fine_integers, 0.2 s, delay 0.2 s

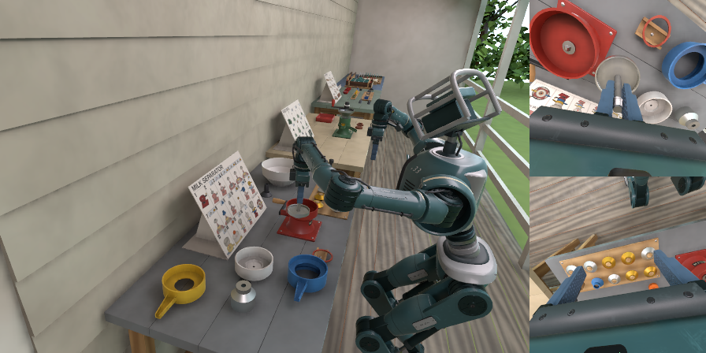R 269 -302 1001, 0 0 -100, 0 100 0, 110. L 494 123 920, 0 0 -100, -28 96 0, 13. Base. Camera 245 1236 1497, 30 -86 -40, -94 -35 4
26851,-30185,100122,-9,-31409,9,11000,49384,12347,92008,-4443,31080,52,1348,0,0,0

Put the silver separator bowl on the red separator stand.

26838,-30195,100153,-9,-31417,-4,11000,50177,3197,92222,-4435,31057,20,0,-7,-4,2
